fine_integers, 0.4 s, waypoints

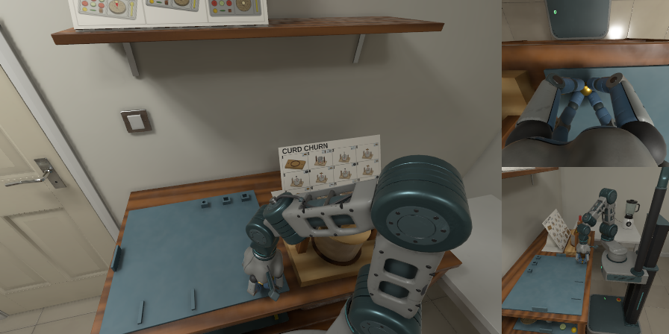R 320 41 36, 0 0 -100, 73 69 0, 15, tips 0 -16 156, 17 0 157, 0 19 157, -17 0 157. Base. Head -13 38. Camera 24 144 705, 77 -18 -62, -23 -97 0
31996,4101,3557,-12403,-28862,-24,1548,0,-1551,15634,1725,0,15708,0,1897,15707,-1697,0,15741,0,0,0,-2285,6638

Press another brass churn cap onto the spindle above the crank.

34500,3031,8544,-12406,-28868,-47,66,0,127,14660,-1212,0,13829,0,-960,13990,1229,0,13935,-1,-3,1,-2258,6626
